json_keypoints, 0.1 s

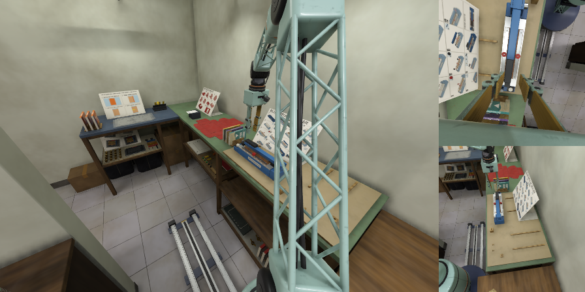R 672 -475 243, 0 0 -100, 2 100 0, 46. Base. Camera 56 162 648, 72 -45 -53, -53 -85 0
{"arm": {"points": [672.4, -474.5, 362.6, 671.9, -508.1, 242.8, 673.0, -441.7, 242.5]}, "base": [0.0, 0.0, 0.000]}

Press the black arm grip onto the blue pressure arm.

{"arm": {"points": [674.7, -458.4, 397.6, 673.0, -503.0, 277.5, 674.5, -412.9, 277.8]}, "base": [-0.1, -0.2, 0.000]}
